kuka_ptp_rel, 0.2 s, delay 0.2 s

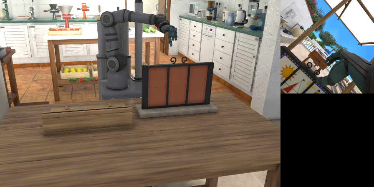R joints -49 -19 14 115 -72 61 89, 363 255 1116, 62 1 -79, 79 0 62, 48, tips 13 9 105, 20 69 106, 6 69 105. Torso joints 419. Base. Camera 1632 -156 1339, -92 18 -36, 19 98 1

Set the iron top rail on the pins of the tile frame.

END
